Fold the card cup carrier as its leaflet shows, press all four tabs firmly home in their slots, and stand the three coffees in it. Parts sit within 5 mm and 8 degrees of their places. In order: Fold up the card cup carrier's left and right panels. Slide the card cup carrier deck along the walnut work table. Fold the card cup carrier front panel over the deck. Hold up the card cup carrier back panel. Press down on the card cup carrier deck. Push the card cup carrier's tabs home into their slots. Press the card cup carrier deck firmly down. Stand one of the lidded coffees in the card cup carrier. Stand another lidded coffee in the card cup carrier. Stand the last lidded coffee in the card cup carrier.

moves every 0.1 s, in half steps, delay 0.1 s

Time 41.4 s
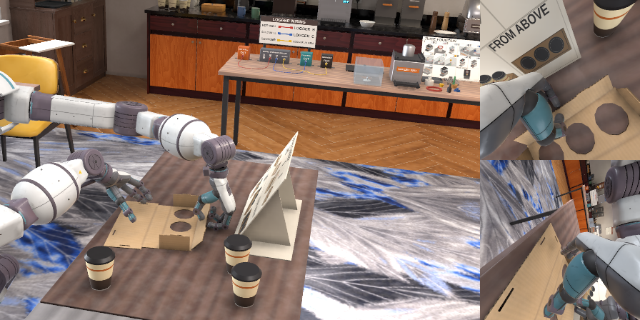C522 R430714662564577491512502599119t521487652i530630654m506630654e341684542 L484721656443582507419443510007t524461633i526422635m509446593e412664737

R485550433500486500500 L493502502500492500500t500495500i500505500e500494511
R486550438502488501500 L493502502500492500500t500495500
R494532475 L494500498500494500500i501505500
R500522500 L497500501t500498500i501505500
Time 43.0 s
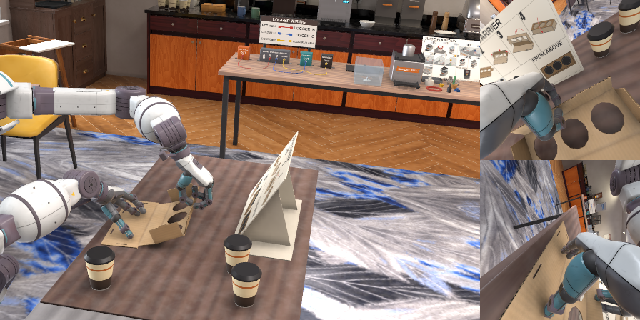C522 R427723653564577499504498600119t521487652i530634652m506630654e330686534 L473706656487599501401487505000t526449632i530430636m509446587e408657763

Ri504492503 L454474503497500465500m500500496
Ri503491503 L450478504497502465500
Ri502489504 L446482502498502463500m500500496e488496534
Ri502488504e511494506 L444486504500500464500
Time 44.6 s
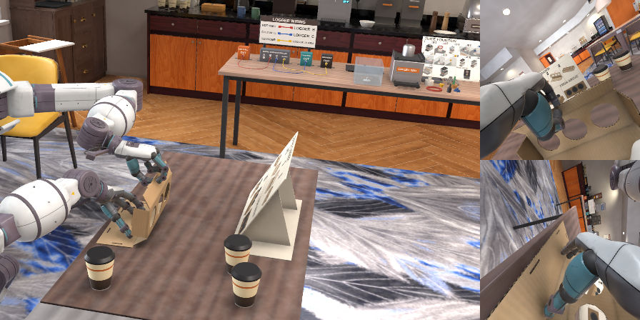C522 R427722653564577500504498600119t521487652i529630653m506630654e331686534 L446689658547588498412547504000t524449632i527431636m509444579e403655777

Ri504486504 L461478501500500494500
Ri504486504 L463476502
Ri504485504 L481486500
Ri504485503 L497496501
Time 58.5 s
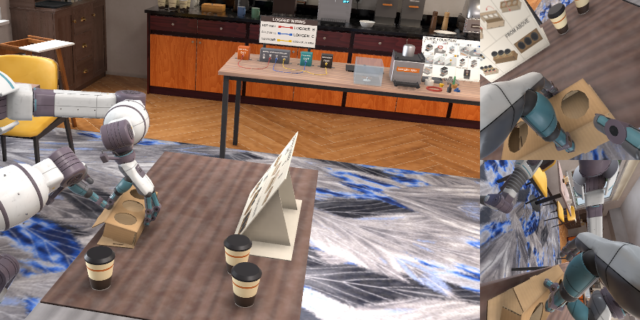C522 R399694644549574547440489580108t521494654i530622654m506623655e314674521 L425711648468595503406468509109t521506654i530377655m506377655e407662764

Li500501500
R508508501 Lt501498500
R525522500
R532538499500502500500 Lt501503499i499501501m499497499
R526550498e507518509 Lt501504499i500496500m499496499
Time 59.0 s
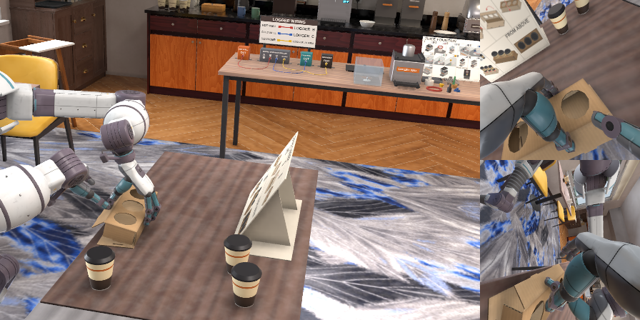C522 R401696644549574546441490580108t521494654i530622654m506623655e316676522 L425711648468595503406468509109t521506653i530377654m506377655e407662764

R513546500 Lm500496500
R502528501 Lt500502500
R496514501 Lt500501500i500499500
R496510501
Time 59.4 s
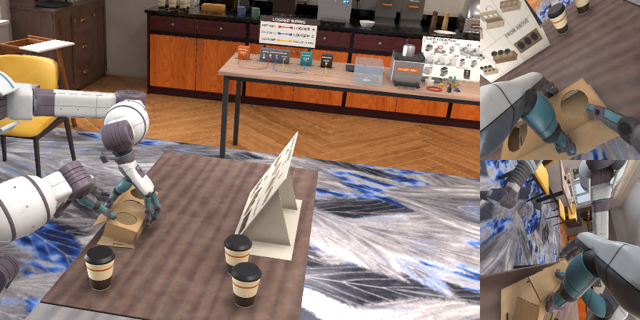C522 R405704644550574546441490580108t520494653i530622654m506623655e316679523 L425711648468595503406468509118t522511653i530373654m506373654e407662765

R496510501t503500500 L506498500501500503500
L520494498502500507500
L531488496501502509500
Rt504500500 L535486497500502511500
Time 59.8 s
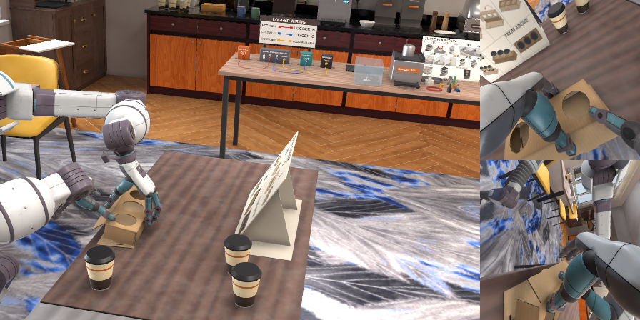C522 R404706644550574546441490580108t519494653i530622654m506623655e316680523 L426711648466594503406466509118t522511652i530373654m506373654e407662764

L529488497
Rt505500500 L515494499501500504500
hold
hold
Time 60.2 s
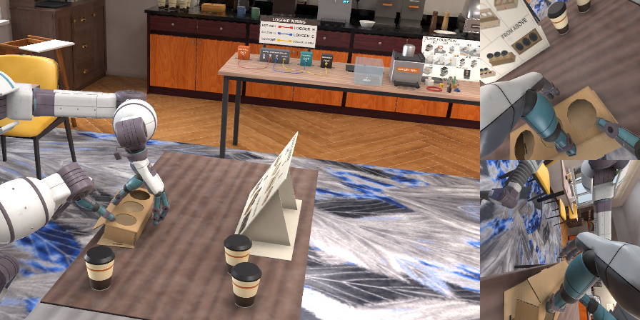C522 R404706644550574546441490580108t520493653i530622654m506623655e316680523 L431708648461592504408461510118t522511652i530373654m506373654e408661762

Lt499494501i500502500m500503500
Rt505500501 Lt499490501i500506500m500507500
Lt500489500i500508500m500510500
Lt500489500i500509500m500511500
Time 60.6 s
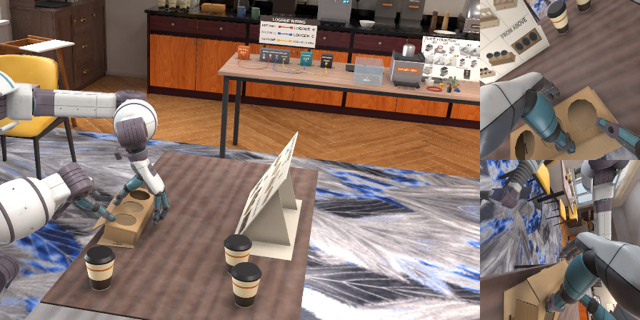C522 R404706644550573546441490580108t521494653i530622654m506623655e316680523 L431708648461592504409461510109t521506653i530377655m506376654e408661762

Lt500496500i500509500m500510500
Lt500496500i500504500m500505500
Lt500497500i500504500m500504500
Lt500498500i500501500m500501500
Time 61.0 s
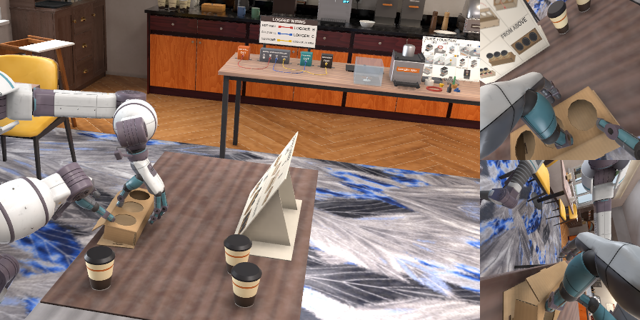C522 R404706644550573546441490580108t522494654i530622654m506623655e316680523 L431708648461592504409461510088t522496653i530387655m506388654e408661762

Lt500491500i500506500m500504500
Lt500499500i500501500m500501500
Rt503499499 Lt500495500i500503500m500503500
Lt500503500i500499500m500499500
L496504501m500499500
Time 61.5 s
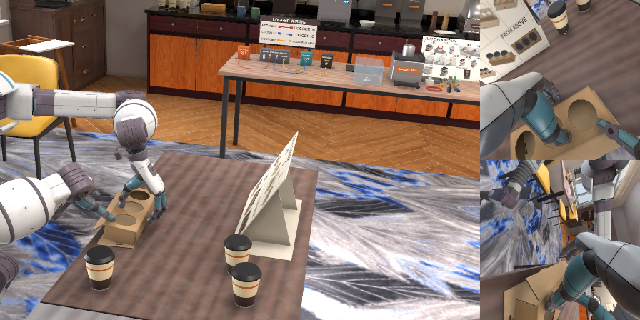C522 R404706644550573546441490580108t522494653i530622654m506623655e316680523 L431708648461592504409461510079t522491653i530391655m506391654e408661762

L489510500m500499500
L485514501
L487516502
Rt503500501 L491512501
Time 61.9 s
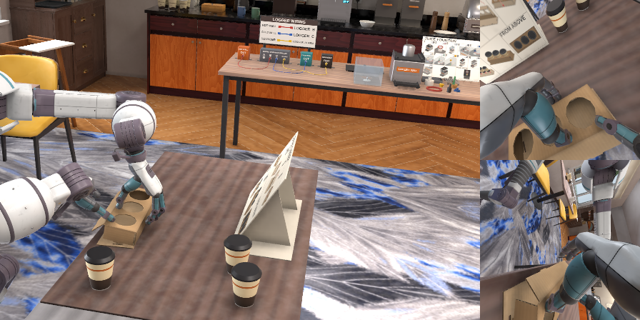C522 R404706644550574546441490580108t522493653i530622654m506623655e316680523 L429710648461592504409461509082t521493653i530391655m506391654e407662762

hold
L500502500
Rt501500500
hold
Lt500501500
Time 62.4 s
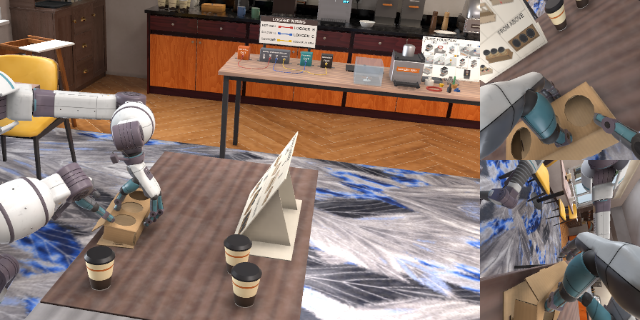C522 R404706644550574546441490580108t523494654i530622654m506623655e316680523 L428711648461592504409461510082t521493653i530391655m506391654e407663763

R500500500
R500490500
R497478503499502502500t500499500
R472480524499512504500t499500500
R447492549498526506500e486470487
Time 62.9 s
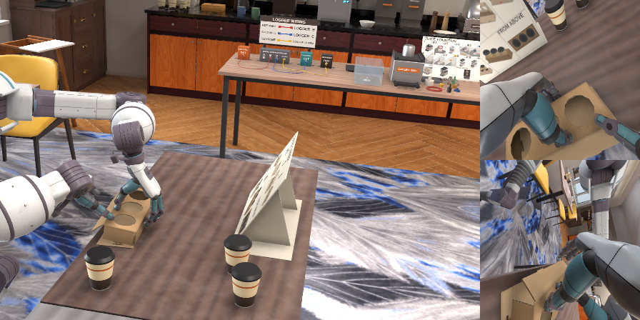C522 R403703645550574545442490581109t523493653i530622654m506623655e316679523 L428712648461592504409461509083t521494653i530391655m506391654e407663763

R448506562497534503500t499501500
R469510565497538501500
R488516564500538500500t499500500
R496520564502536501500
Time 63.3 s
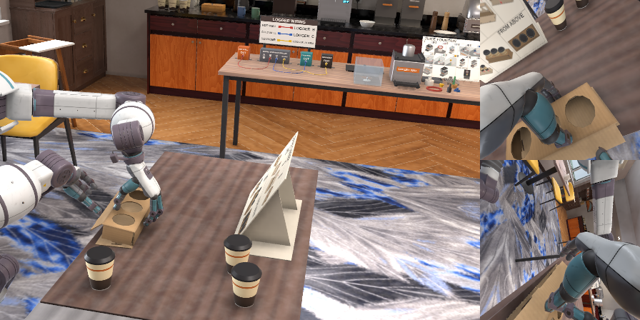C522 R395704656557577530464491593108t522494653i530622654m506623655e316673522 L428711648461592504409460509083t521494653i530391655m506391654e407663763

R501520564503536499500 Lt500499500
R502520562503534499500 Lt500498500
R513518541503524499500
R524518515e520518515 Lt500497500
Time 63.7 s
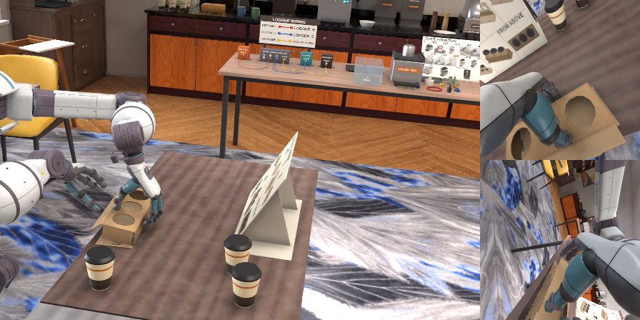C522 R396709668562577516487490599108t521494653i530622654m506623655e325676527 L428711648461592504409460509084t521495653i530391655m506391654e407663763

R529520497
R525522496
R520520498 Lt500497500
R515516499
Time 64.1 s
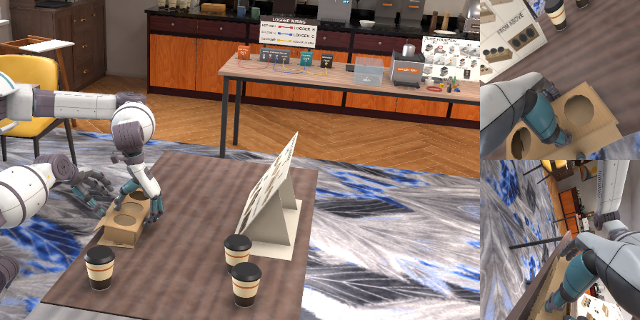C522 R401713668563576515490489599108t521493653i530622654m506623655e328678530 L428712648461592504409461509082t521492653i530390655m506391654e407663763

R511510500 Lt500501500i500501500
hold
hold
Rt500501500
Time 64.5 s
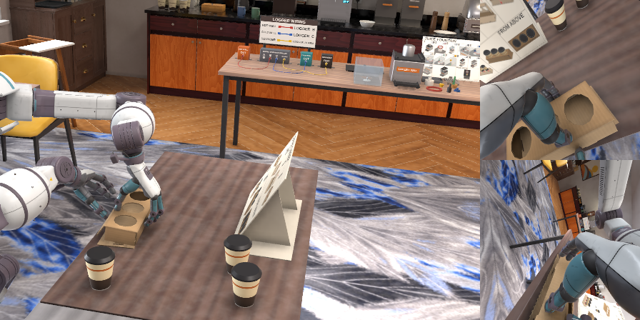C522 R402714668563576514490490599109t521493653i530622654m506623655e329680531 L428712648461592504408461509083t521493653i530390655m506390654e407663763

Li500502500
R506504500 Lm500502500
R513508500
R515510499
R515510499 L498502499499500497500
R513506498 L496502501i499503500e499492504
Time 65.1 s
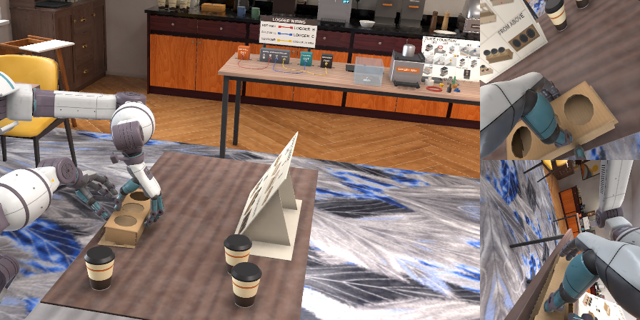C522 R404715668563576514490490599109t523493653i530622654m506623655e329680531 L429712648461592504408461509083t521493653i530390655m506390654e407663763

R513506498t497502500 L494502500499500497500
L496500501501500498500m500503501
Rt495501500 Li500504500
Rt495501500 L498502499i500505500m500505500
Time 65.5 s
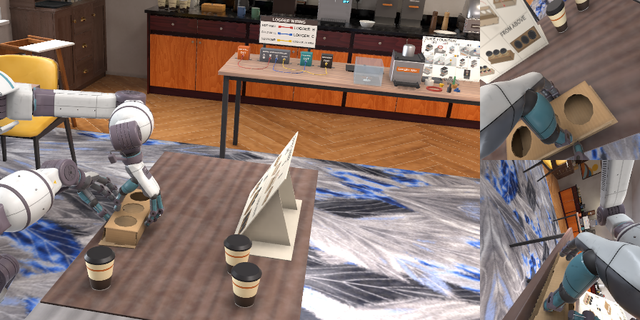C522 R405716668563576514491490599108t524494653i530622654m506623655e329680531 L428712648464593504407464510084t521493653i529389654m506389655e407662763

Rt494501500
Li500505500
Rt493501500
Li501505500m500505500
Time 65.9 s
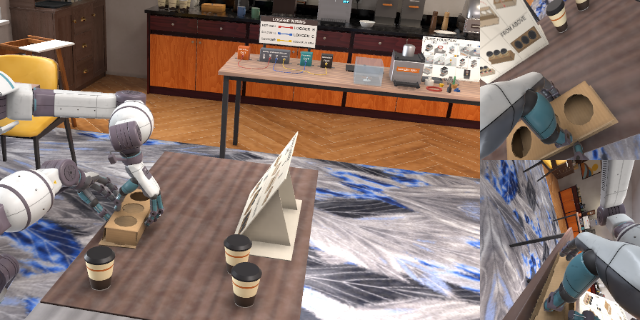C522 R405716668563576514491490599108t524494653i530622654m506623655e329680531 L428712648464593504407464509083t521493653i529390654m506390655e407662763

hold
Rt493501499 Li500506500m501505500
R504500499
R507500498
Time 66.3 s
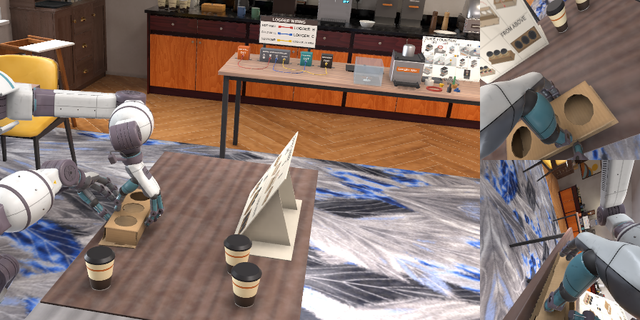C522 R405716668563576514491490599108t523494654i530622654m506623655e329680531 L429712648464593504407464509083t521493653i530390654m506390655e407662763

R509500499t493501500 Li500505501
R509500499t493500500
Li500506501
hold
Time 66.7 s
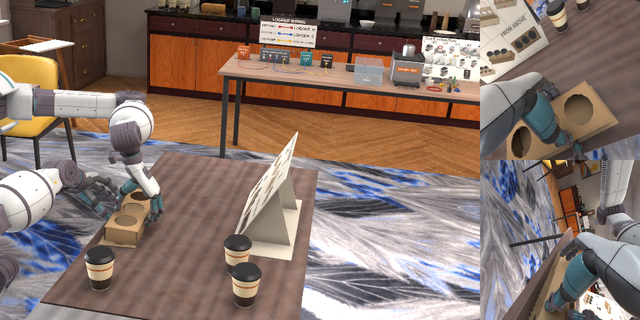C522 R406716668563577514491489599107t522494654i530622654m506623655e329680531 L429712648464593504407464509083t521493653i530390655m506390655e407662763

hold
Lm500505499
Rt494500499 Li500506500
Lm499506500
hold
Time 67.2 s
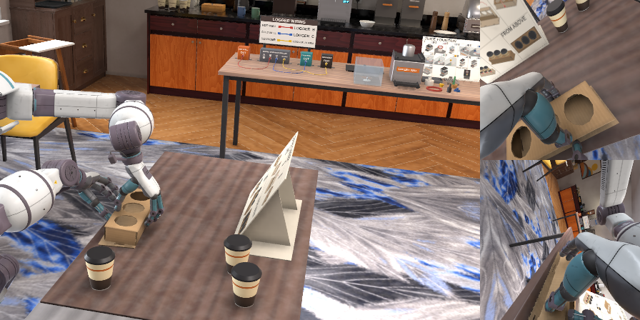C522 R406716667563576514491489599108t521494654i530622654m506623655e329680531 L429712648464593504407464509082t521493653i530391655m506390654e407662763

Rt494500499
R504502499 L494504500498500499500
R504504501t494499499 L492504499499500496500
R502506501 L491504501499500496500
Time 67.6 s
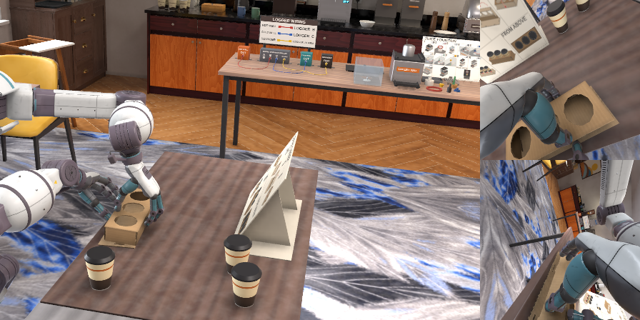C522 R406716667563576514491489599108t521494653i530622654m506623655e329680531 L429712648465594503407465509082t521493653i530391655m505391655e407662763

R500506500 L489504500499500496500m501505500
R501506498 L492506499
L494506500501500498500
R504504499t494501500 Lm500504499
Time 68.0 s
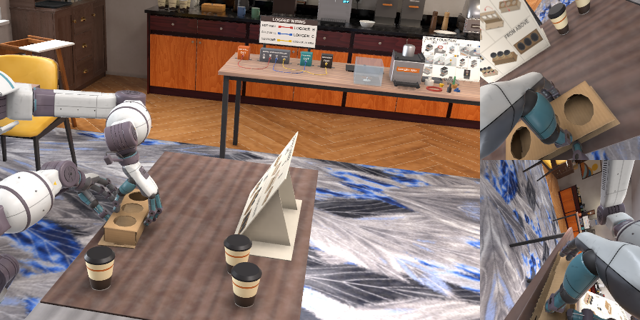C522 R406717668563576514491489599109t521493653i530622654m506623655e329681531 L428712648468595503406468509082t521493653i530391655m506391655e407662764

hold
hold
hold
R500502500 Li499505500
R497502501t495500499 Lm500503500
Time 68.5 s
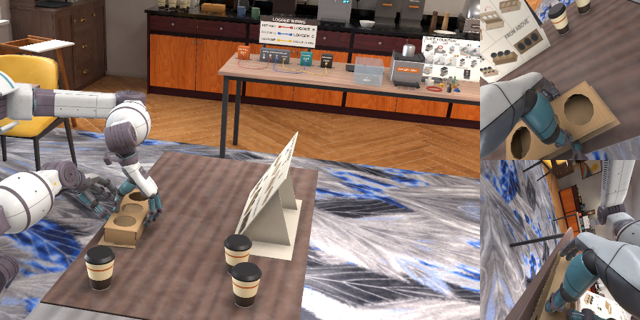C522 R406717667563576514491490599108t521494653i530622654m506623655e329681531 L428712648469595503405469509082t521493653i530391655m506391654e407662764

R497500501
Rt496501500 Li500504500
Rt497501500
L496502499
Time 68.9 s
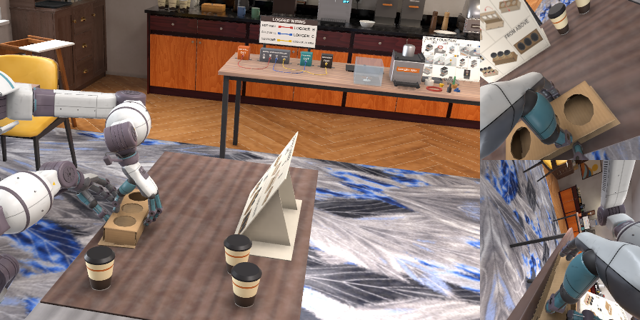C522 R405717668563576514491489599109t520493653i530622654m506623655e329681531 L428712648469595503406469509082t521494653i530392655m506391654e407662764

Rt497502500
hold
Li500503500m500502501
hold
Rt497502500
R503502499 L496504501
R502504501t498502501 L496506501498502499500
R502506501t498502501 L494506500499502497500
L494508498
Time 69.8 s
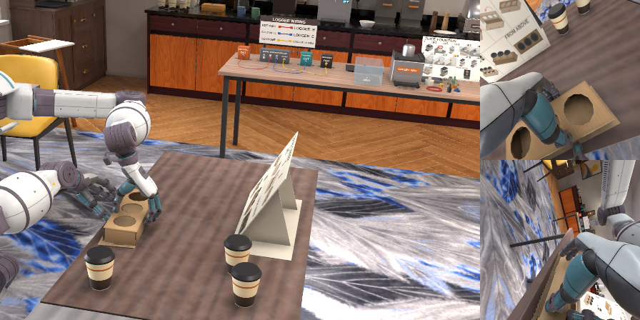C522 R405717668563576514491490599108t521494653i530622654m506623655e329681531 L428713648469595503405469510082t521493653i530391654m506391655e407662764

R504504499 L496510499501500498500
L496512501499500497500
Rt498502500 L494514500499500496500t500498501
L494516500499500496500i501503501m500502499
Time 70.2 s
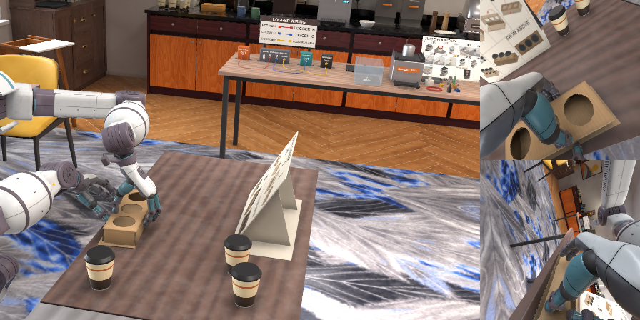C522 R404718668563576514491490599108t521494654i530622654m506623655e329682531 L427713648471596503405471510083t521494653i529392654m506391655e406663765

hold
L494518500i501502501
Lt501500500i500501500
Rt498503500 Lt501496500i500503500
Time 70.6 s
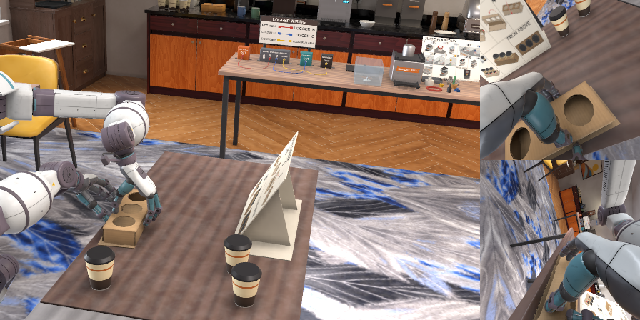C522 R404718668563576514491490599108t521493653i530622654m506623655e329682531 L427713648471596502405471509082t521494654i530391655m506391654e406663765

Lt501491500i499506500m500504500
Lt501488500i500508500m500505500
Lt501490500i500507500m500504500
Lt501493501i500505500m500503500
Lt501496500i500503500m500502500
L494512500t501497500i500502500
Rt497502500 L494506500t501498500i500501500m500501500
R507502498 Lt501499500
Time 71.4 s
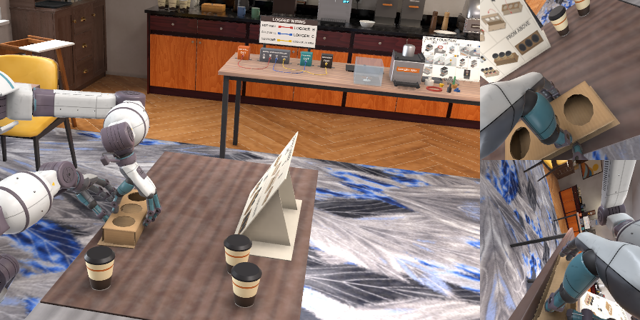C522 R404718668563576514491490599108t522494653i530622654m506623655e329682531 L427713648471596502405471510082t521494653i530391655m505391655e406663765

R509502499 Lt501500500
Lt501501500i500501500
Rt496502500
Rt495502500 L498510499m500502500
L498512499
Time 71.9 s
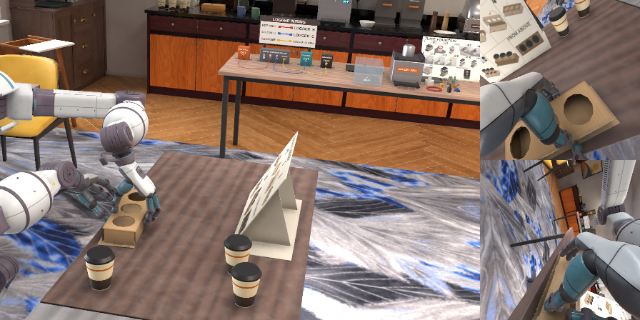C522 R405718668563576513491490599107t523494653i530622654m506623655e329682531 L427713648472596503404472510083t521493653i530390655m505390655e406663765

Rt495501500 L498516499
L496518499t500501501
Rt494501500
hold
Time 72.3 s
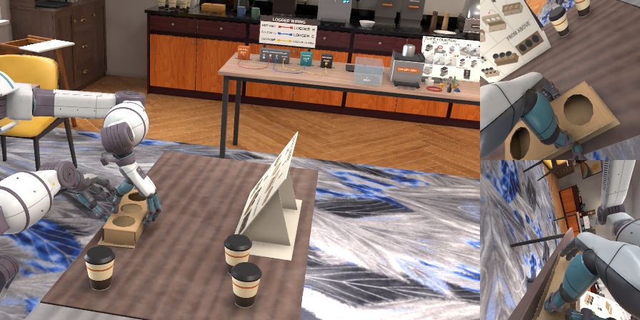C522 R405718668563576514491490599108t523494653i530622654m506623655e329682531 L427713648472596502405472510084t521494653i530390655m505391655e406663765

Lt501498500i500503500
Lt501494500i500505500m500503500
Rt494501500 Lt501490500i500507500m500505499
Lt501491500
Rt493501499 Lt501494501i500505501m501503500
Lt501496500i500503500
L496516501t501498500i500502500m500502500
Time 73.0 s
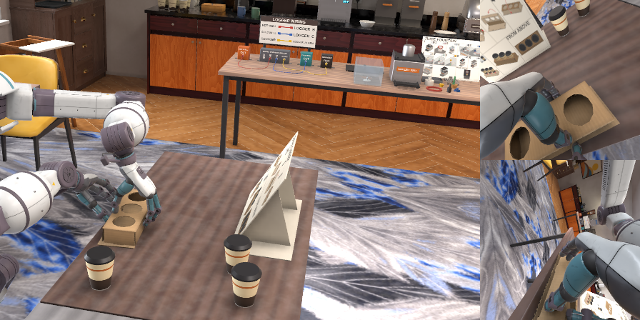C522 R404718668563576514491490599108t522494653i530622654m506623655e329682531 L427713648471596502405471510083t520494653i530391655m506391654e406663765

R509502499 L496512501
Rt493501500 L496508501t501499501i500502500
R511502500 L496504501i500501500m500502500
L496504501t501500500m500502500
R509502499 L496504499t501500500i500502500
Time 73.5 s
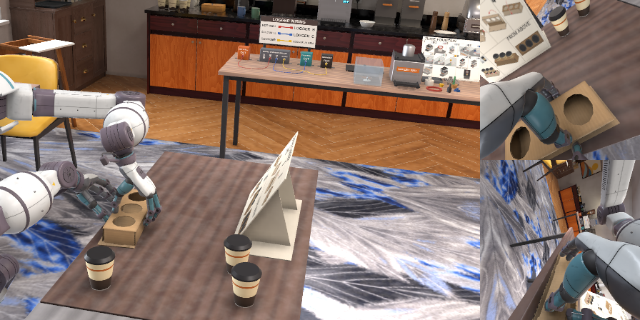C522 R405718668563576513491490599108t522494653i530622654m506623655e329682531 L427713648472596503405472510083t521493653i530390654m505390654e406663765

Rt493500499 L496504499t500497500i500505500m500504500
Lt500496501i500506501
hold
L496510499t500498500i500505500
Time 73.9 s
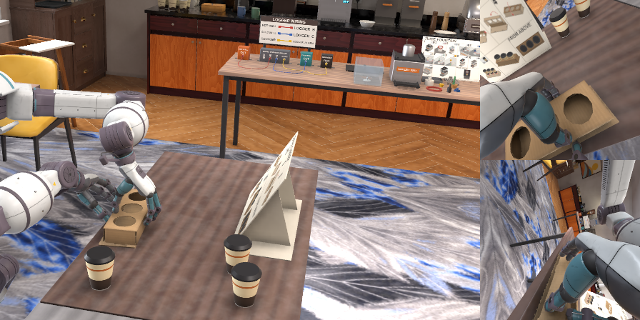C522 R405718668563576514491490599108t522494653i530622654m506623655e329682531 L427712648473596503404473510083t521493653i530389654m505389654e406663765

Rt492500499 L496514499t501495500i500507500m500505500
L496518499t501489500i500510500m501507500
L496520501t501487500i500511500
Rt492501500 L494520500t501490500i500509500
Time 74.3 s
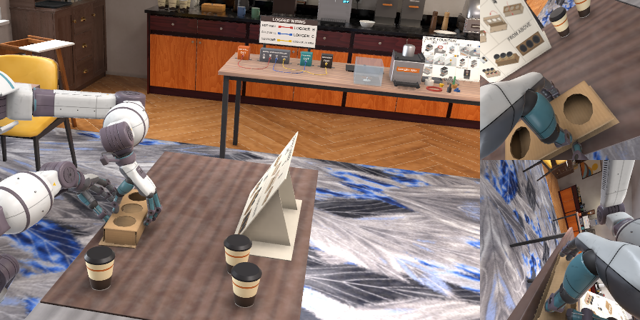C522 R405718668563576514491489599108t522493653i530622654m506623655e329682531 L427713648472596502404472510083t521493653i530390654m506390655e406663765

Lt501492500i500507500m500505499
Lt501494500i500506500
Lt501496500i500505500m500504499
Lt501497500i500504500m500503500
Lt501499500i500503500
L494518500
Lt501500500i500502500m500503500
Lt501501500m500502500
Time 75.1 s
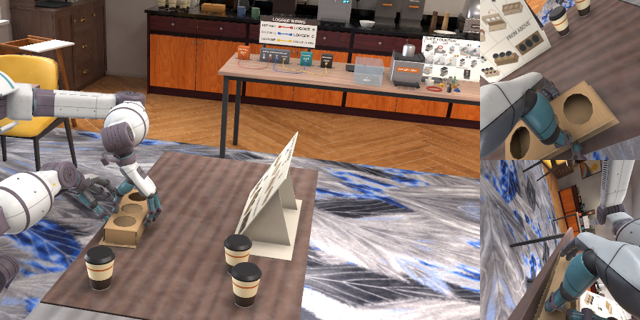C522 R405718668563576514491489599108t521494654i530622654m506623655e329682531 L427713648472596502405471510084t521494653i530389654m505390654e406663765

Rt493500499 L494512500
R509502499 L494508500
L492506499
R509500499
R509500499 Lt500501501i500503501
L494506500
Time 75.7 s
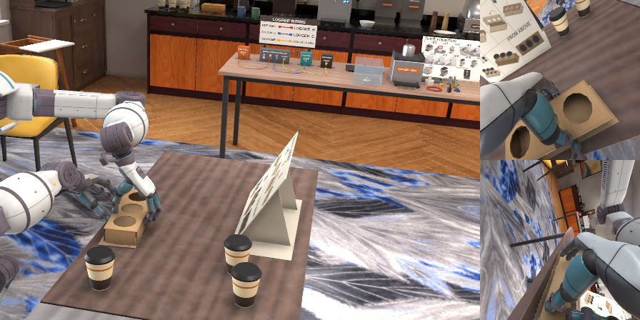C522 R405718668563576514491489599108t521494653i530622654m506623655e329682532 L427713648473596503404473510085t521494653i530388654m505388654e406663765

R506500500t492500499
Lt500498500i500506500m500505500
Lt500493500i500509500m500507500
Lt501487500i500513500m500509500
Lt501486500i500513500
Rt491500499 Lt501488500i500512500
Lt501490500i499511500m500508499
Lt500491501i499509501m500507500
L494508498t500493501i500508501
L494512500t500494500m501506500e500498500
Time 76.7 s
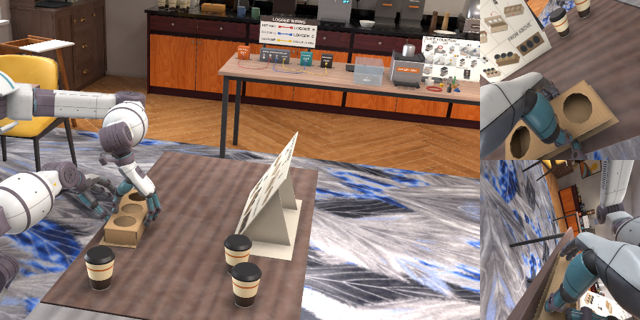C522 R406718668563577514491489599108t522494653i530622654m506623655e329682532 L427713648473596502404473510084t521493654i530388654m505388655e406663765

L494516500t501491500i500510501m501507500
L496518501t501485499i500514500m501510499
R504500499 L496520499t501484500
L496520499t501485500m500509499
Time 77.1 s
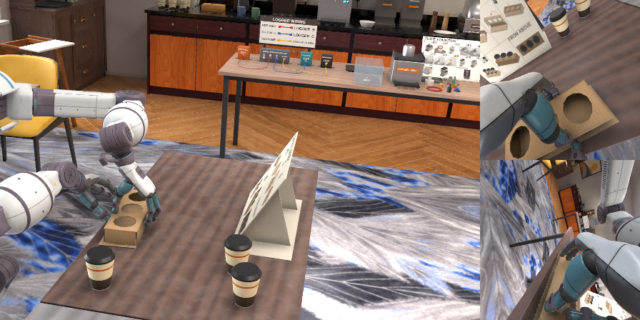C522 R406718668563576514491489599109t522493653i530622654m506623655e329682532 L427713648473596502404473509084t521493653i530389654m506389654e406663765

R499500496t495503500i500498500m500498500 Lt501487500i500510500m500507500
R479494476497498503500t499507500i500494500m500495500 Lt501490500i500508500m500506500
R460486450495502509500t500510500i500491500m500492500 Lt501491500i500507500m500505500
R465482420493506513500t502510500i500490500m500490500e441452452 Lt501493500i500505500m500504500
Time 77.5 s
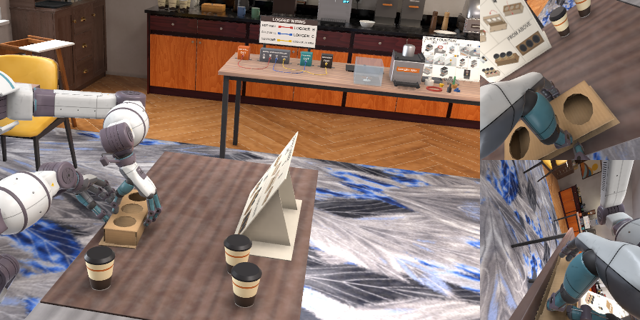C522 R403717665562578513491490599099t519498653i530617655m506619655e327681530 L427713648473596502404473509084t521495653i530391654m506391654e406663765

R480486400492510516500t501510500i500490500m500490500e436446452 Lt501494501i500503501m500503501
R494488390492512518500t501510500i500490500m500489500e435446456 Lt501495501i500502501m500501501
R497488389493512521500t500511500i500490500m500489500 Lt501496501i500501500m500501500
R497488389493512521500t500504500i500495500m500495500 Li500502500m500502500
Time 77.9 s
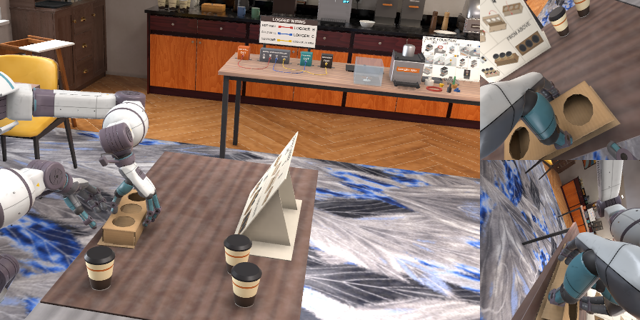C522 R398714644554584505499495600073t521511653i530604654m506605655e314671521 L427713648472596502404472510085t520496653i530391655m506391655e406663765

R496488391492510523500t500503500i500496500m500495500 Lt501492501i500504500m500503500
R499484400493510527500t500498500i500499500m500499500
R508478412495508532500t500505500i500495500m500497500e482464490 Lt501491501
R514472437498506535500t500501500i500499500
